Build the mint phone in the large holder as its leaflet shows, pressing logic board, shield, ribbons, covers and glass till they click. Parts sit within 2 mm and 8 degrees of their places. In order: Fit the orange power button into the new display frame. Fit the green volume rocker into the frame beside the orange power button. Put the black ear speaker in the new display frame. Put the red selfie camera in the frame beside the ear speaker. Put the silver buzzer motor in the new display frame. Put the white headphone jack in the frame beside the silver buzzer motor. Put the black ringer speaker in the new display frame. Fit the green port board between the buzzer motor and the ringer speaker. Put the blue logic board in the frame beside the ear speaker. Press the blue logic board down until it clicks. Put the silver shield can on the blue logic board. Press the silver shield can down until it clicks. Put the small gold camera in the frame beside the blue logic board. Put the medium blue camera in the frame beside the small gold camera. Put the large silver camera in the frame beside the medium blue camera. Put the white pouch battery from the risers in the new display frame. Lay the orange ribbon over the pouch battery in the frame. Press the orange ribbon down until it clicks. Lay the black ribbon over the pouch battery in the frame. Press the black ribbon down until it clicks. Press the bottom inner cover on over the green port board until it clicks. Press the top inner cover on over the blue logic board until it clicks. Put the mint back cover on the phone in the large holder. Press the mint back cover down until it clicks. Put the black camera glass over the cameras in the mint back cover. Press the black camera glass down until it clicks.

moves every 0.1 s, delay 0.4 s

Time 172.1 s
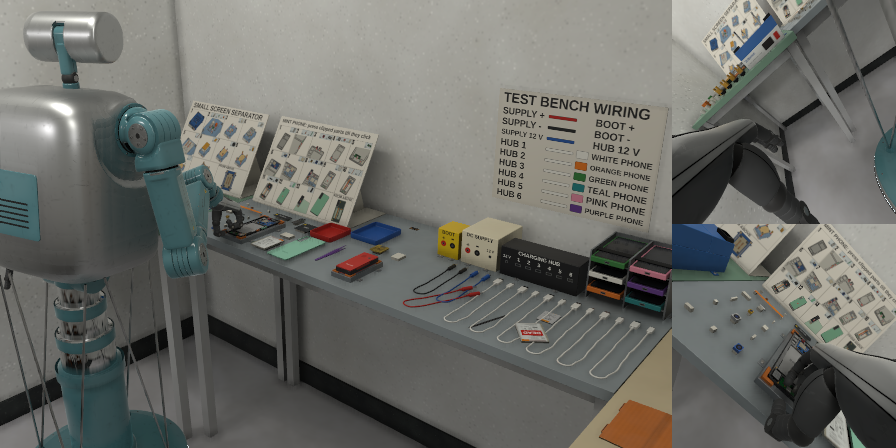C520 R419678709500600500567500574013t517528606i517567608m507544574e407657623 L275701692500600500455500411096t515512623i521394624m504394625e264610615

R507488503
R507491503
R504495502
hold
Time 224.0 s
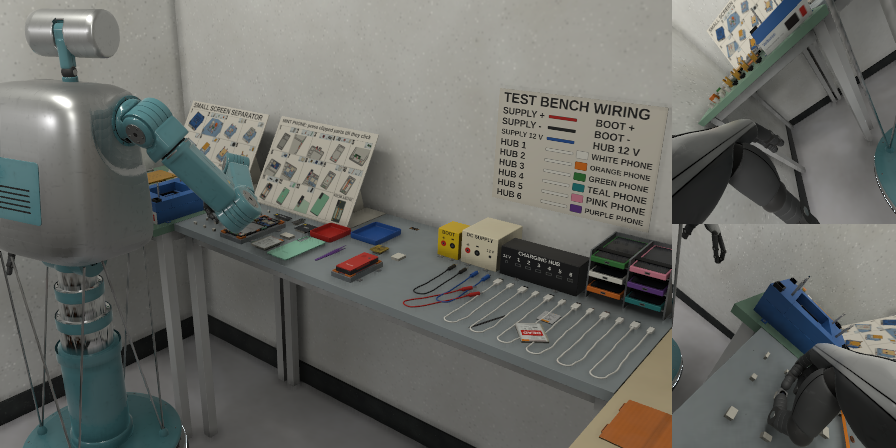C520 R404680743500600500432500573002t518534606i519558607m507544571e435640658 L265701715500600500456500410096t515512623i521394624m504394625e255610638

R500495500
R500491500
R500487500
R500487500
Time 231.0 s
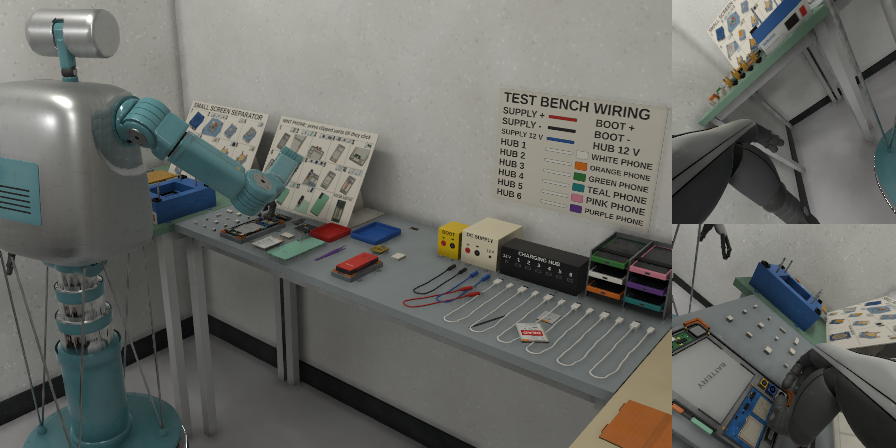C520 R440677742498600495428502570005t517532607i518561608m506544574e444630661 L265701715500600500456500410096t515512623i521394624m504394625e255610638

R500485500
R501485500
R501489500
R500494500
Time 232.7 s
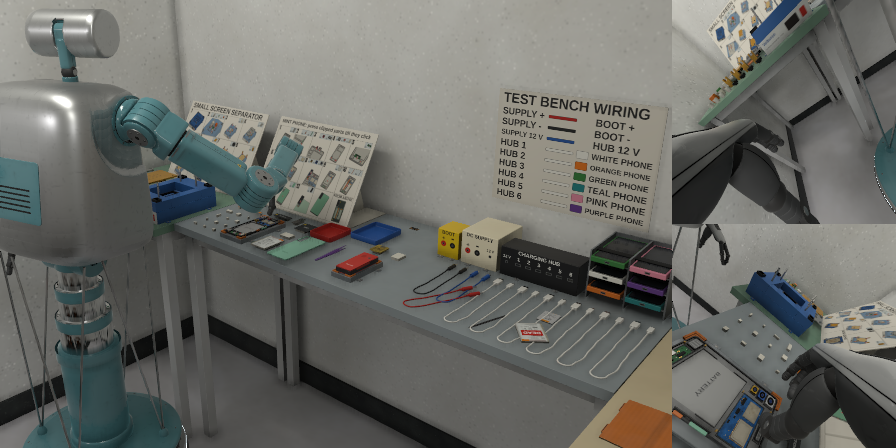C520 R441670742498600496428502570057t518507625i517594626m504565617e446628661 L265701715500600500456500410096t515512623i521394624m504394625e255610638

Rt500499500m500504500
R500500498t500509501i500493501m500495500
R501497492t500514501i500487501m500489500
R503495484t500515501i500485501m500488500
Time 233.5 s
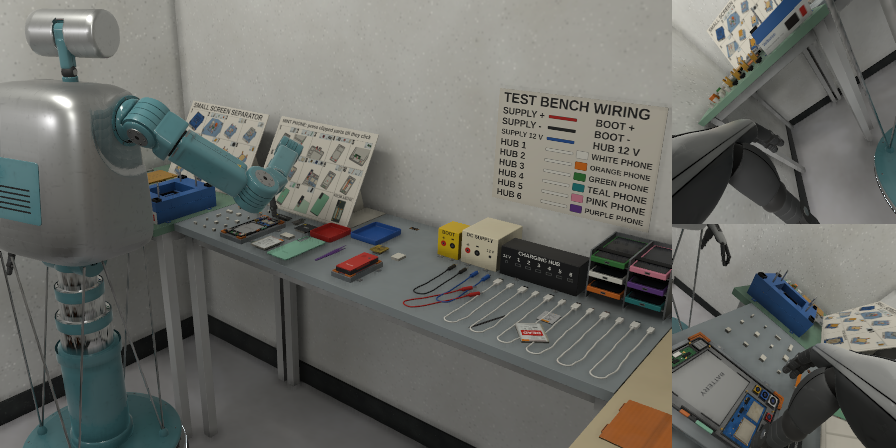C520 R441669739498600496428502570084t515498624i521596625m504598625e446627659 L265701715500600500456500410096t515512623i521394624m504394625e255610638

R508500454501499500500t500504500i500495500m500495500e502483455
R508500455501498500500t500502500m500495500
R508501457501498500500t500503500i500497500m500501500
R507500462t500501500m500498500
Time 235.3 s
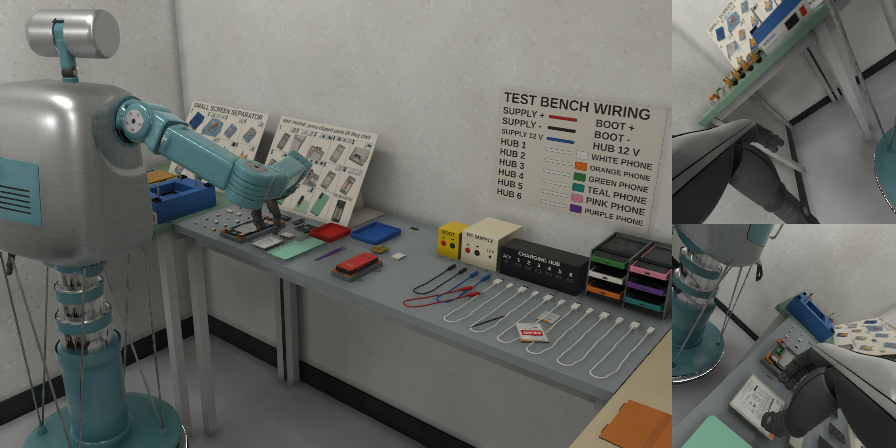C520 R448668698500600500426500567045t515517624i521577625m504577625e448611618 L265701715500600500456500410096t515512623i521394624m504394625e255610638

Re478535518
Re478532522
Re477530525
Re478527528
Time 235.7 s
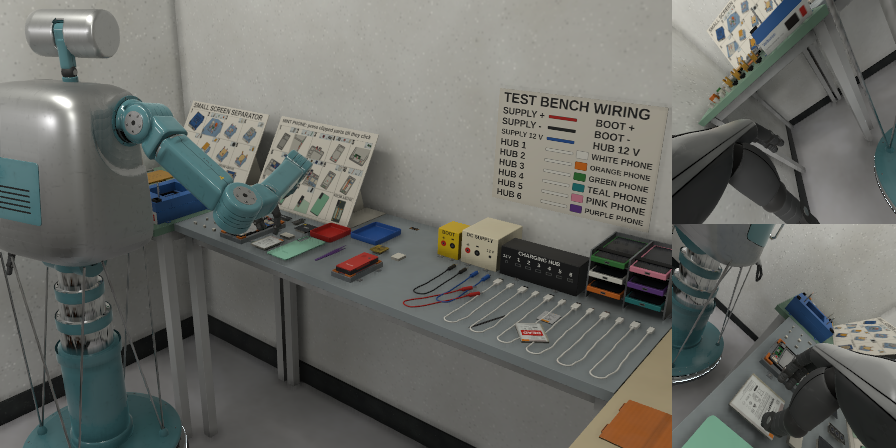C520 R448668698499600501426499567045t515517624i521577625m504577625e440626621 L265701715500600500456500410096t515512623i521394624m504394625e255610638

Re479523529
Re485515522
hold
hold
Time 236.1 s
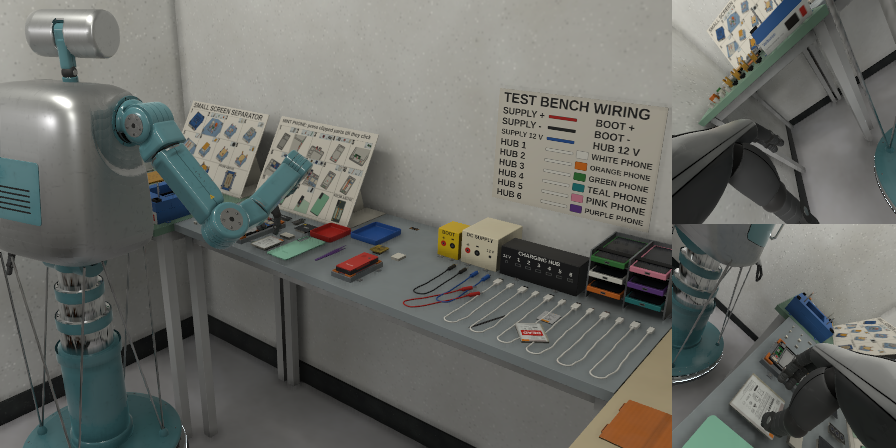C520 R448668698499600501426499567045t515517624i521577625m504577625e431640630 L265701715500600500456500410096t515512623i521394624m504394625e255610638

hold
hold
hold
R498508497e498500491
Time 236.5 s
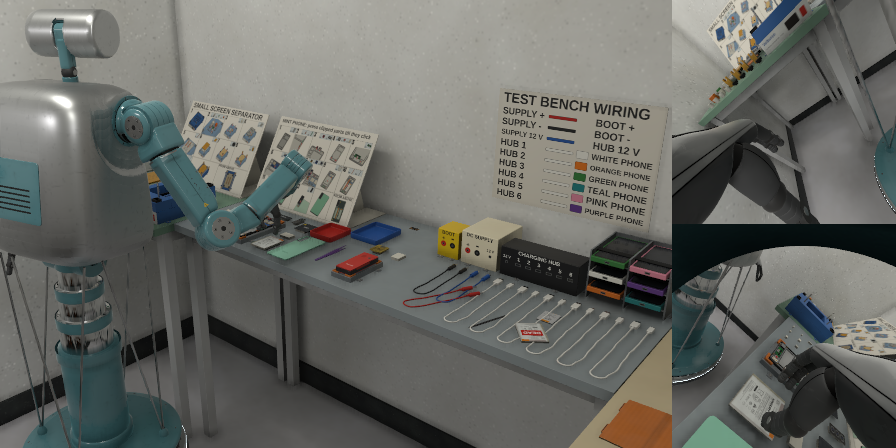C520 R448668698499600500426499567045t515517624i521577625m504577625e424647638 L265701715500600500456500410096t515512623i521394624m504394625e255610638

R496515495e497498483
R497516496e499497484
R499512498e500497489
R500508500e501497492
R500505500e502496494
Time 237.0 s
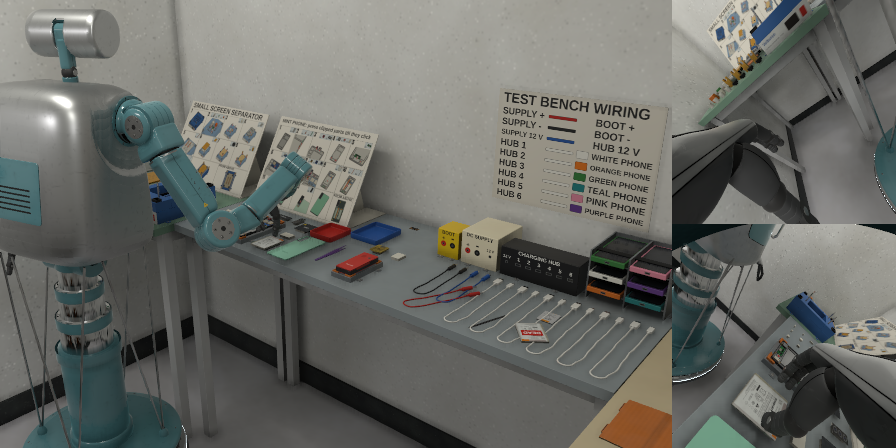C520 R448670697499600500426499567045t515517624i521577625m504577625e424646637 L265701715500600500456500410096t515512623i521394624m504394625e255610638

R500503500e502498496
hold
hold
hold
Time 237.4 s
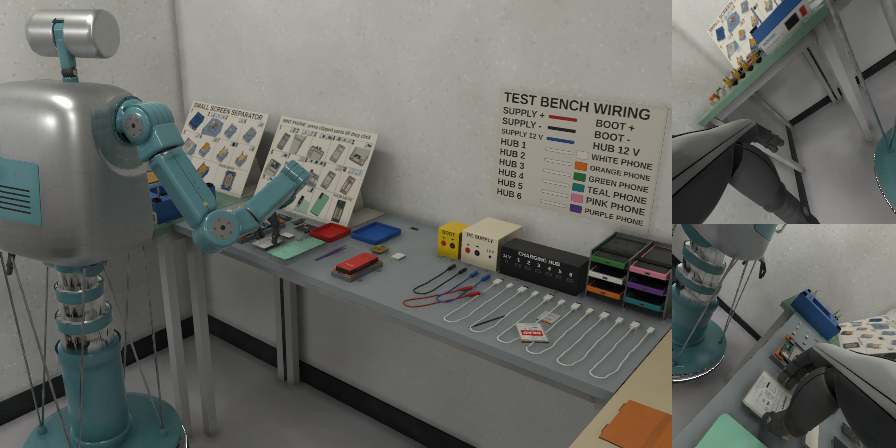C520 R447675697499600500426499567045t515517624i521577625m504577625e424645632 L265701715500600500456500410096t515512623i521394624m504394625e255610638

Rt500503500i500497500m500498500
Rt500505500i500495500m500495500
hold
Rt500505500i500495500m501500500
Rt499500500i500495500m500501500
Rt500502500i500498500m500499500
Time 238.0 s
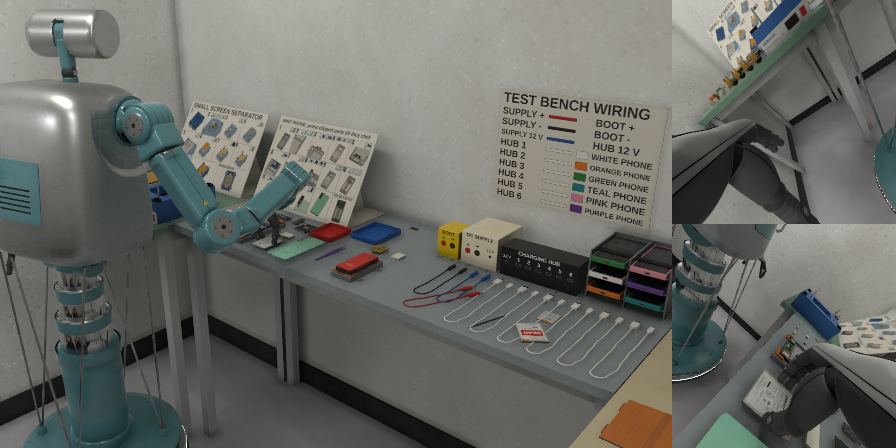C520 R447675697499600500426499567044t515517624i521576625m504577625e425645631 L265701715500600500456500410096t515512623i521394624m504394625e255610638

Rt500506499i500496499m500497499
Rt501511498i499494498m500496499
Rt501512498i499493498m500496499
hold
hold
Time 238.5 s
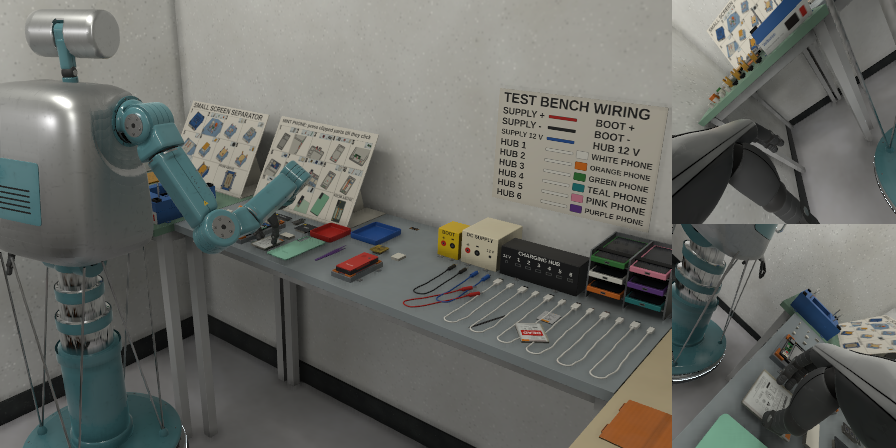C520 R447675697499600500426499567041t515518625i521573626m504576625e425645631 L265701715500600500456500410096t515512623i521394624m504394625e255610638

R500498500
R500494500e506494494
R501489500e511489490
R500486500e512487490
R500487500e510489492
R500490500e508491493
R500494500
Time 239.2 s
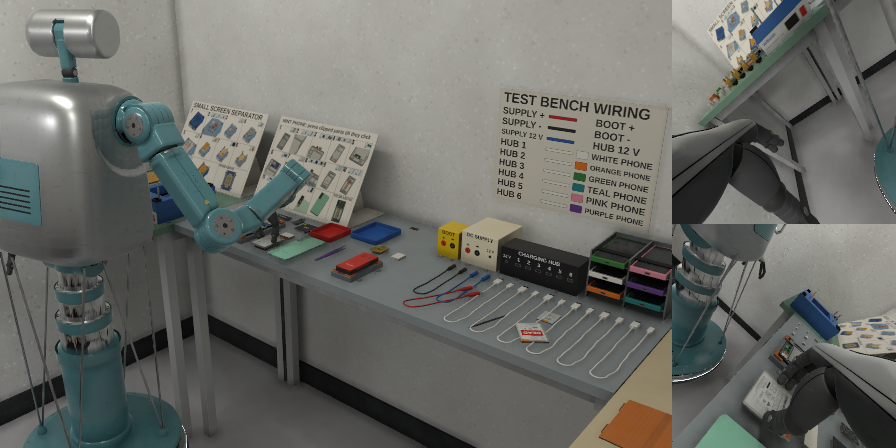C520 R447673697499600500426500567041t515518625i521573625m504576625e426644630 L265701715500600500456500410096t515512623i521394624m504394625e255610638

hold
hold
hold
R496500506
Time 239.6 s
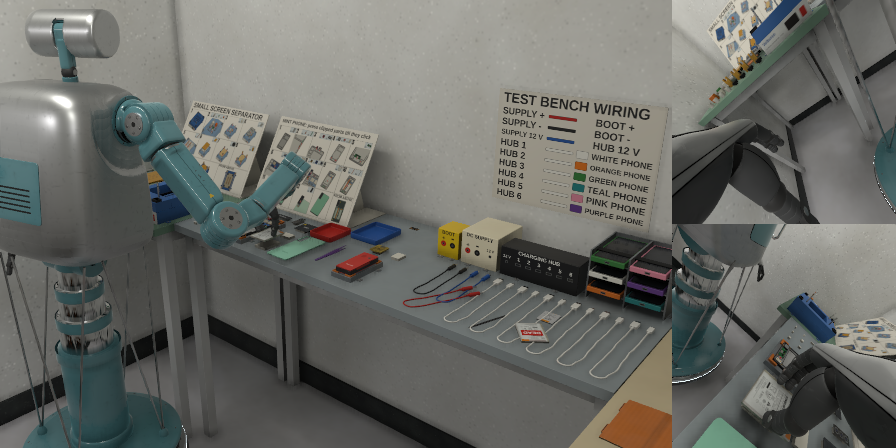C520 R447668697499600500426500567041t515518625i521573625m504576625e431639627 L265701715500600500456500410096t515512623i521394624m504394625e255610638

R490500514
R483500525
R479500532
R479500532500501499500
R481499529
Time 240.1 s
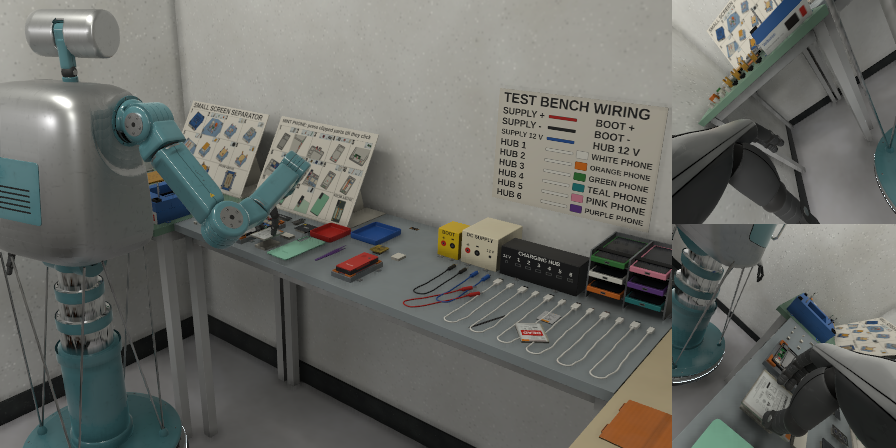C520 R447668697499600500426499567041t515518625i521573625m504576625e431639627 L265701715500600500456500410096t515512623i521394624m504394625e255610638

R480499529
R480500530
R486504521
R494507509
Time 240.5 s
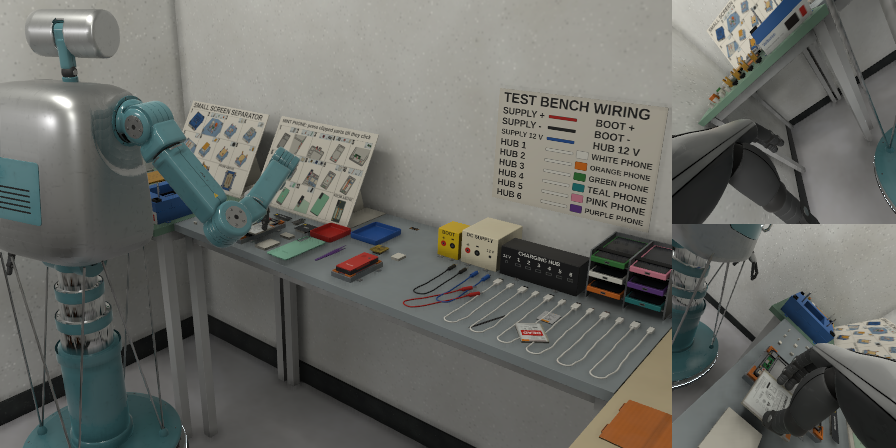C520 R439668709500600500426500567041t515518625i521573625m504576625e431641635 L265701715500600500456500410096t515512623i521394624m504394625e255610638

R499505502
R500502500
hold
hold
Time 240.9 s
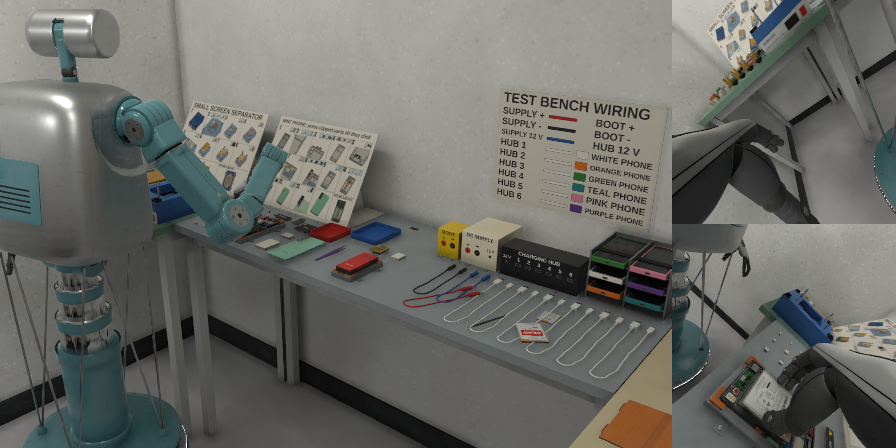C520 R431669721500600500426501568041t515518625i521573625m504576625e431643644 L265701715500600500456500410096t515512623i521394624m504394625e255610638

hold
hold
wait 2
R500502499501501499500
R500503499502502498500
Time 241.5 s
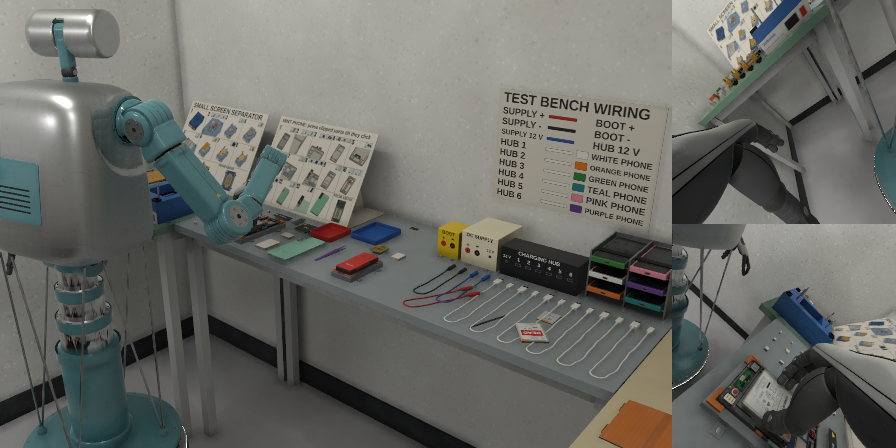C520 R431670721500600500426500568041t515518625i521573625m504576625e430644644 L265701715500600500456500410096t515512623i521394624m504394625e255610638

R499504499
R499504500
R500503501500499500500
R500502502
R500501500500499500500
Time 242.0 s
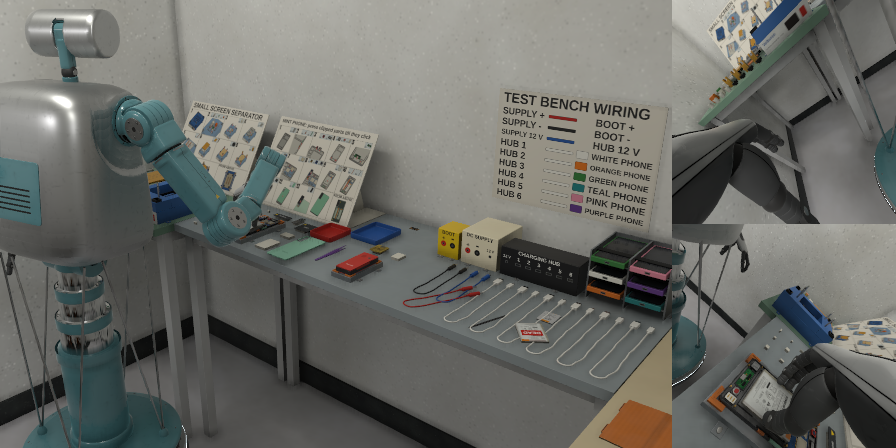C520 R431671721502600502427500569041t515518625i521573625m504576625e429644643 L265701715500600500456500410096t515512623i521394624m504394625e255610638

R499501499
Re497503500
R501500499500501500500
R502500500500502500500
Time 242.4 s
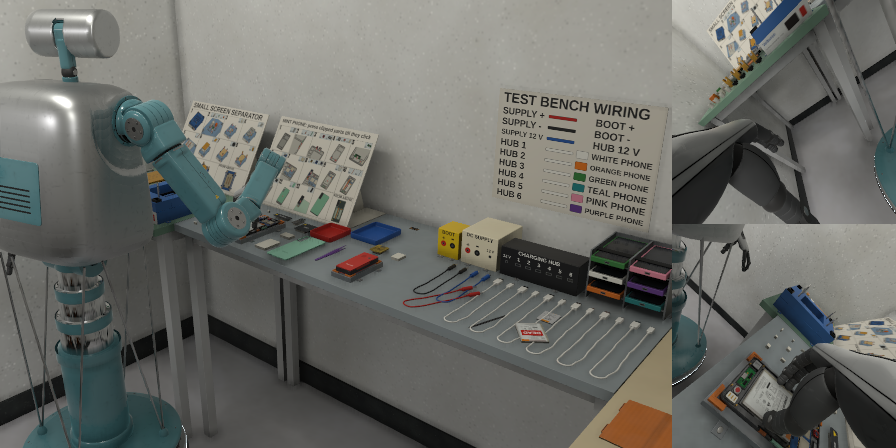C520 R431672721502600502427500568041t514518625i521573625m504576625e429644643 L265701715500600500456500410096t515512623i521394624m504394625e255610638

hold
R500500501
hold
hold
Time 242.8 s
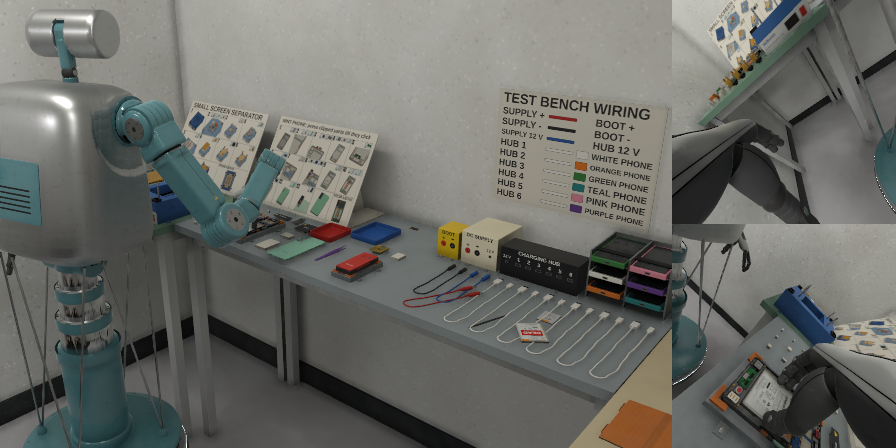C520 R431673721502600502427500568041t515518625i521573625m504576625e428645643 L265701715500600500456500410096t515512623i521394624m504394625e255610638

R500500500500499500500
hold
hold
hold
Rt501510498i500494499
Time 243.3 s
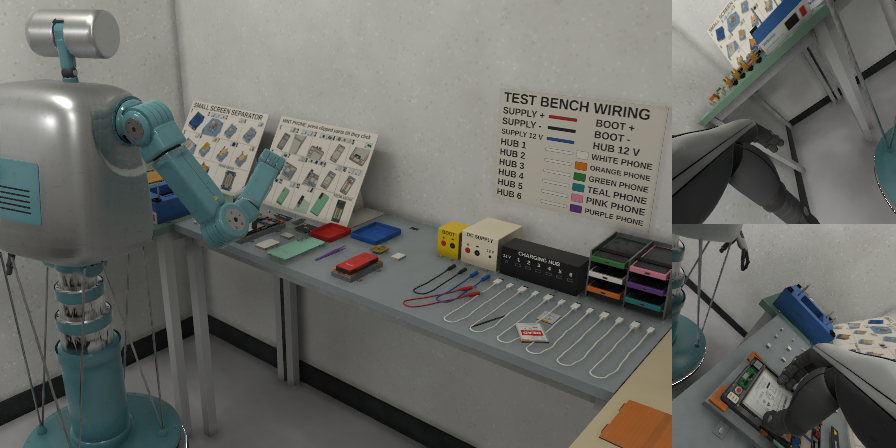C520 R431673721502600502428500569041t515518625i521573625m504576625e428645643 L265701715500600500456500410096t515512623i521394624m504394625e255610638

Rt501505499i500498500m500499500
Rt501500500i500503500m500501500
Rt501497500i500505500m500502500
Ri500505500
hold
Rt500499500i500501500
hold
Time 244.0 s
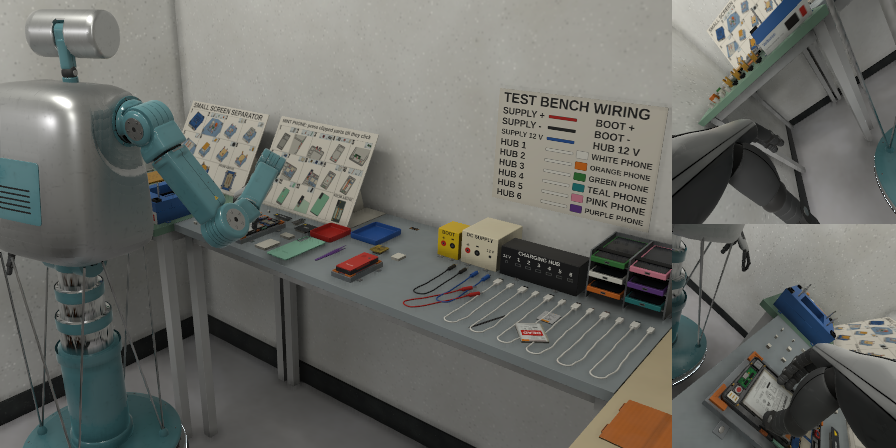C520 R431673721502600502427500568041t515518624i521573625m504576626e428645643 L265701715500600500456500410096t515512623i521394624m504394625e255610638

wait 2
R500496500
R500491500
R500487500
R500485500
R500487500
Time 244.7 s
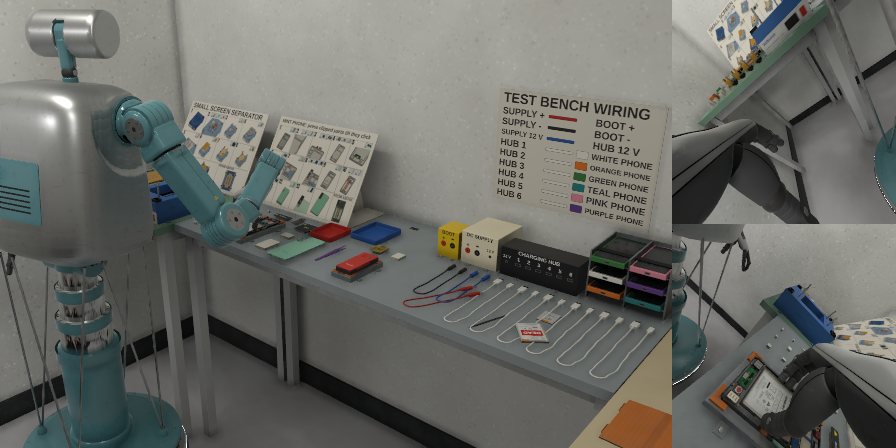C520 R431673721502600502427500568047t515516624i521578625m504578625e428645643 L265701715500600500456500410096t515512623i521394624m504394625e255610638

R500491500
hold
hold
R500500500
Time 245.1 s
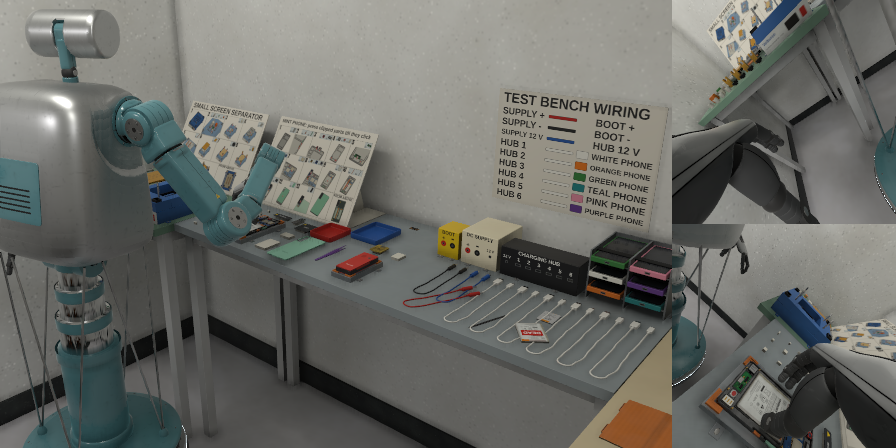C520 R431668721502600502427500568047t515516624i521578625m504578625e430644643 L265701715500600500456500410096t515512623i521394624m504394625e255610638

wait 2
Rt500497500i500504501m500496498
Rt500489501i498513501m500480487
Rt500479500i496522500m501471471
Rt500476499i495521498m502472458
Rt500482498i496515497m502485464
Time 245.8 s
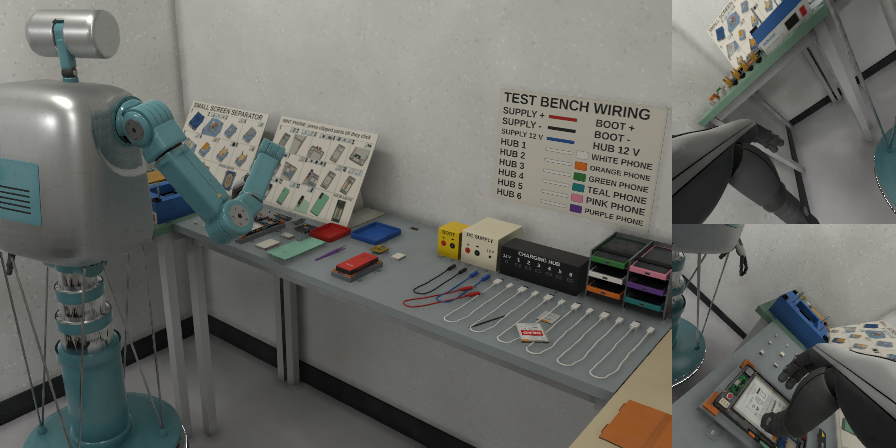C520 R431665721502600502427500568047t515516624i521578625m504578625e431643644 L265701715500600500456500410096t515512623i521394624m504394625e255610638

Rm501495478
hold
Rm500500497
R500500501500501500500t500502501i500493502
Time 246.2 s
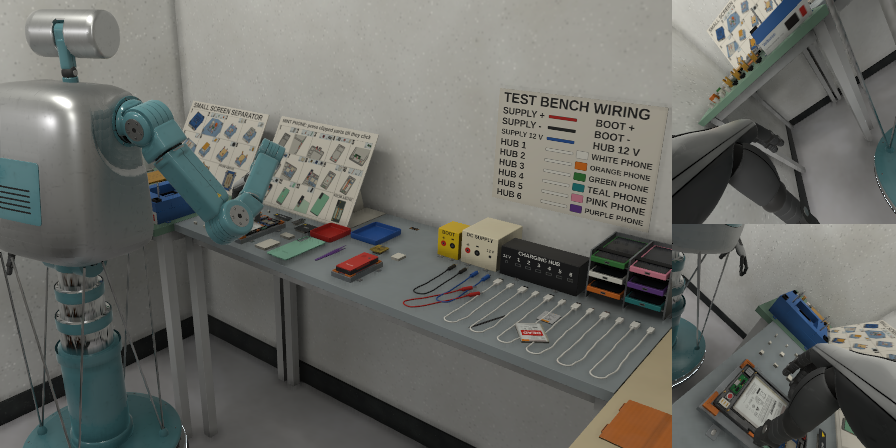C520 R431665721502600502427500568062t515497625i517599626m505549597e431643644 L265701715500600500456500410096t515512623i521394624m504394625e255610638

R500500505500506500500t500508502i500489502
R499500511500511500500t500513501i500487501
R498500519500518500500t500512501i500488496
R499500527500526500500t500510500i500490490e485510515
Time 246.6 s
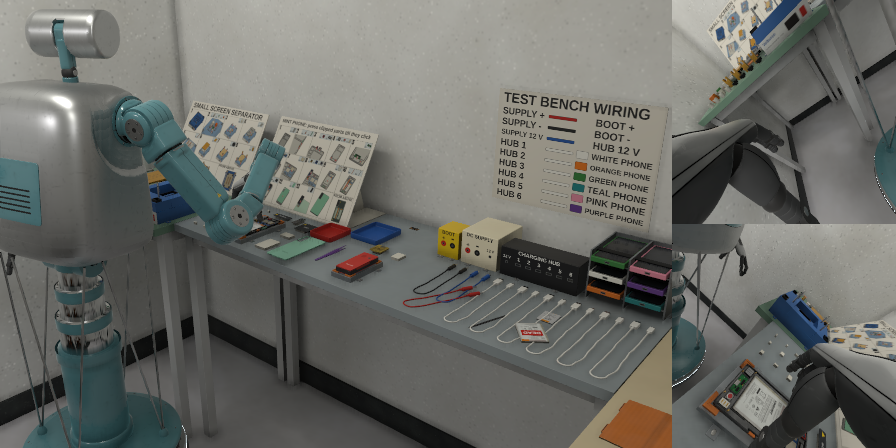C520 R431665721502600502427500568072t515488623i515606624m506544575e431643644 L265701715500600500456500410096t515512623i521394624m504394625e255610638

R499499533500532500500t500505499i500488483e481512520
R498499536500535500500t500501497i501489486e479512524
R498500537501536500500t500504494i501490492e477512527
R498500538501537500500t500510487i501490498
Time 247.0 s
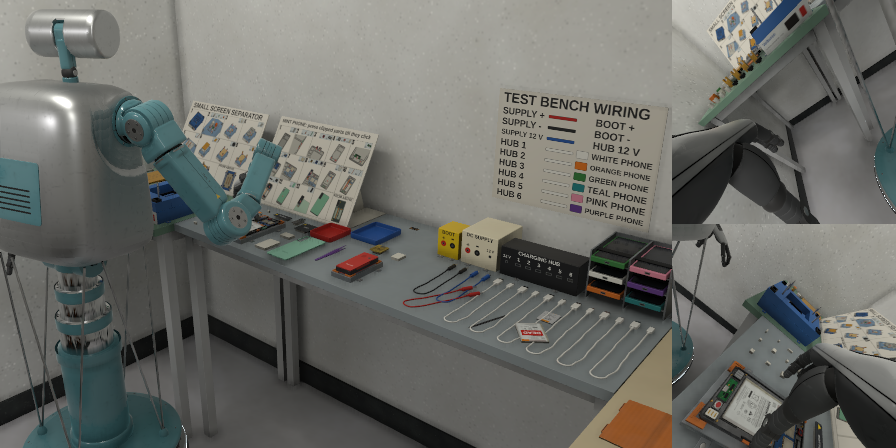C520 R431665726502600501439500579054t515498625i515591625m506544575e429645646 L265701715500600500456500410096t515512623i521394624m504394625e255610638

R498499538501537500500t500511484i501489500
R498499538501537500500t501510487i502489500e479502535
R497501538501537500500t501509493i501495500e490496533
R498503537501536500500t501509497i500496499e499491532
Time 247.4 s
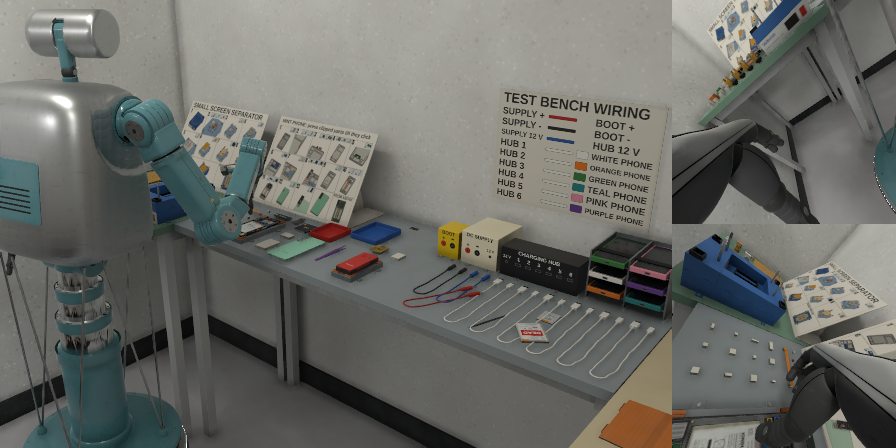C520 R430665740501600500484501599040t515505623i516576608m506544575e420650656 L265701715500600500456500410096t515512623i521394624m504394625e255610638

R499511530501530500500t501511499i500498500e503490525
R499519522500522499500t501509500e503492516
R500519512500513499500t500503500i500499500e504495507
R500514505t500499499i500496498m500500498e504498500
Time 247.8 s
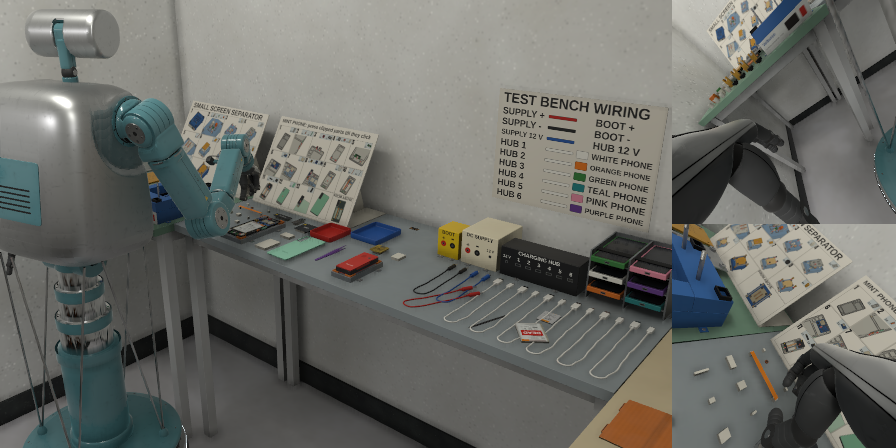C520 R429665756500600499537500593020t516518607i518564608m506544575e413651671 L265701715500600500456500410096t515512623i521394624m504394625e255610638

R500508500501501500500t500501500i500499500m500500499e503500497
R500503500t501503500m500500501
Rt501504500m500500501
Rt500501499i500499499
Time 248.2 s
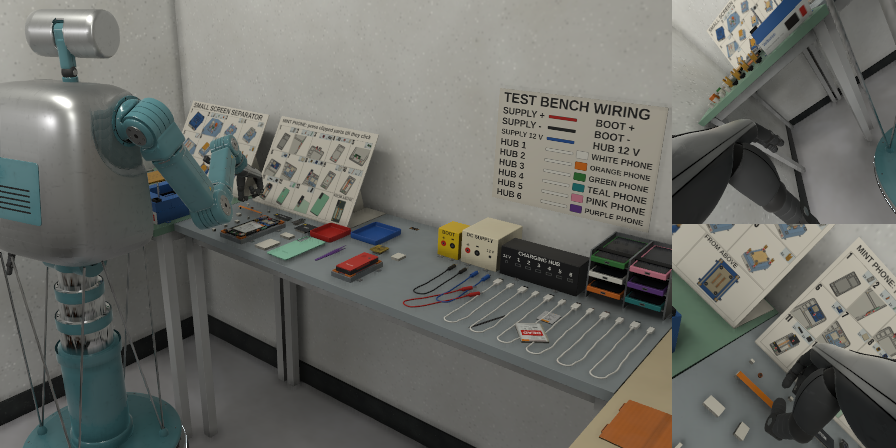C520 R428671766500600500566500575009t517529607i518562608m506544575e414647679 L265701715500600500456500410096t515512623i521394624m504394625e255610638

Rt500502500i500501500
hold
Ri500501500
hold
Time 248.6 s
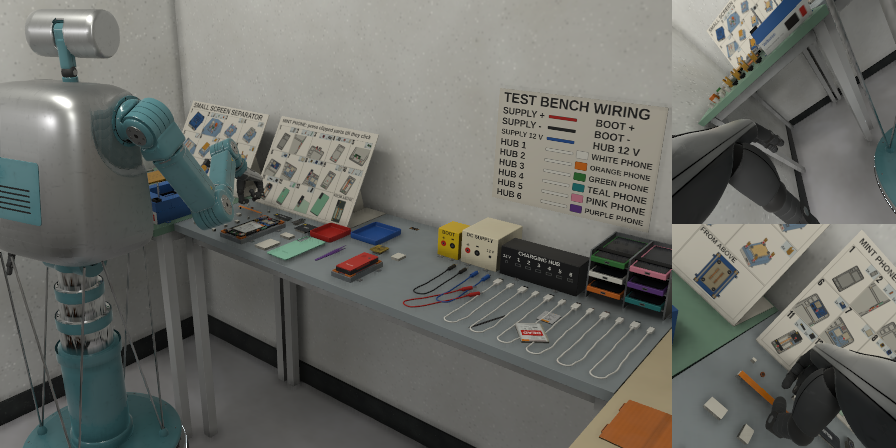C520 R429673766500600500567499575007t518531606i518561608m506543574e415647678 L265701715500600500456500410096t515512623i521394624m504394625e255610638

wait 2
R497508503
R495514506500501500500e500499502
R496515504e504498501
R499511501e506498499
R500508500
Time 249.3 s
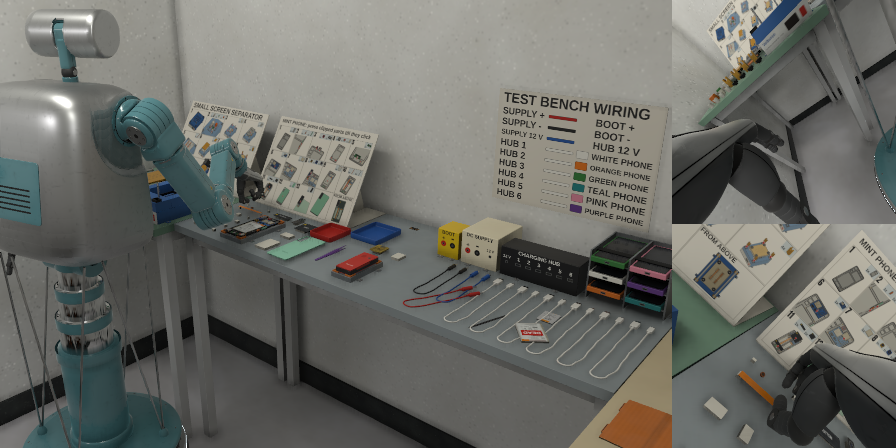C520 R429674767500600501567499575005t518533606i518562608m506543574e415647678 L265701715500600500456500410096t515512623i521394624m504394625e255610638

R500505500
R500503500
hold
hold
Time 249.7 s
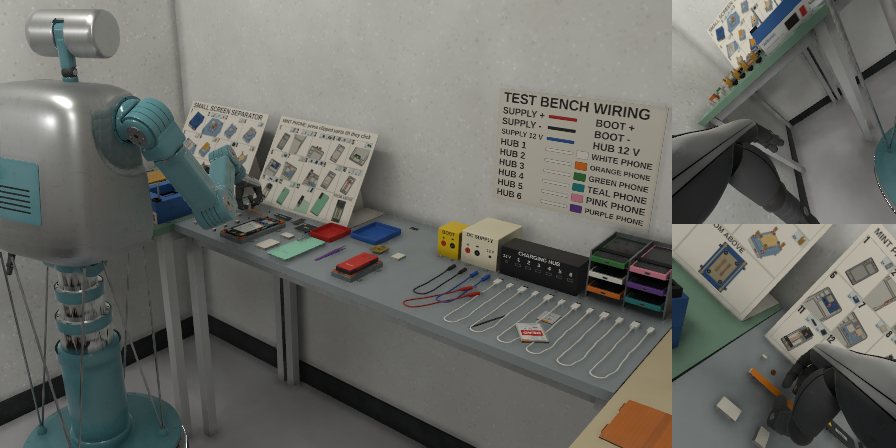C520 R427679768500600500567500574005t518533606i518562608m506543574e415647678 L265701715500600500456500410096t515512623i521394624m504394625e255610638

R500500500t500502500i500498500
Rt500504500i500495500
Rt500504500
Rt500503500i501495500
Ri501495500
Rt500501500i501495500
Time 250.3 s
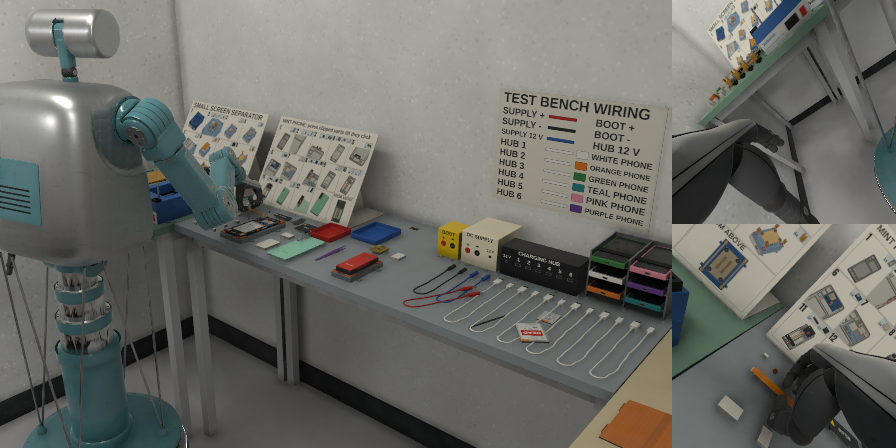C520 R427680768500600500567500574005t518533606i518562608m506543574e415647678 L265701715500600500456500410096t515512623i521394624m504394625e255610638

Rt500498499i500500499
R500501500t500500498i500499498m500500498
Rt500501498i500499498m500500497
Rt500503499i500496499m500500497
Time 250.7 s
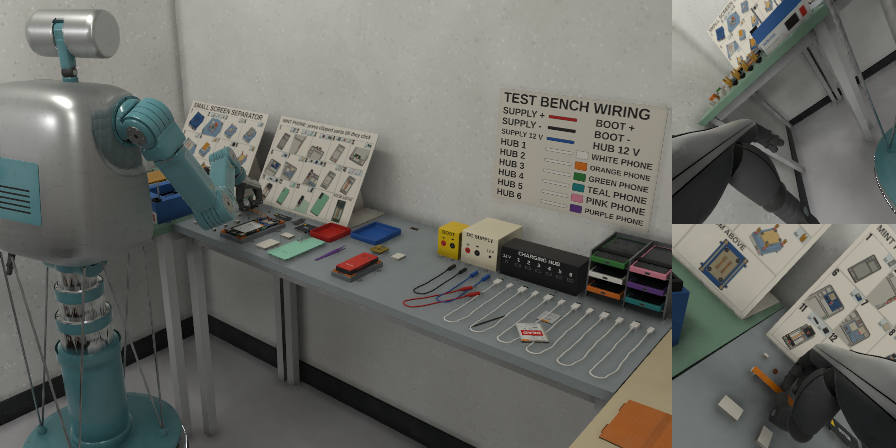C520 R427680768500600500567499574000t518537607i519556608m506543574e415647678 L265701715500600500456500410096t515512623i521394624m504394625e255610638

Rm500500497
Rm500500497
Rm500500497
R500500500t501503499m500500497
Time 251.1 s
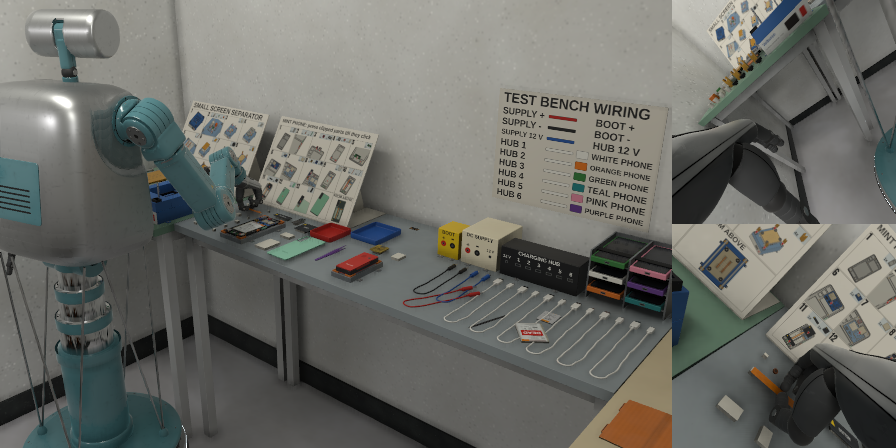C520 R427681768500600500567500574000t518536605i519554607m506544573e415647678 L265701715500600500456500410096t515512623i521394624m504394625e255610638

R500497500m500500497
R500493500
R500489500i501497499m500501498
R500486500
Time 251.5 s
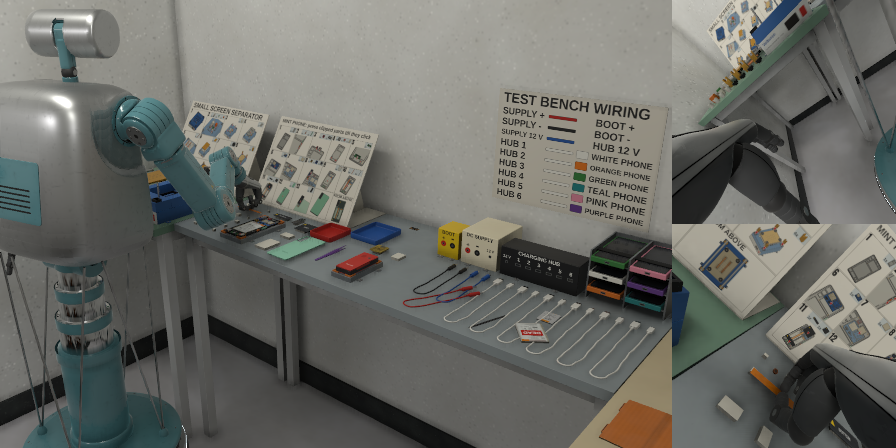C520 R427680768500600500567500574000t517537606i519553607m506544569e415647678 L265701715500600500456500410096t515512623i521394624m504394625e255610638

R500487500
R501490500
hold
R500498500
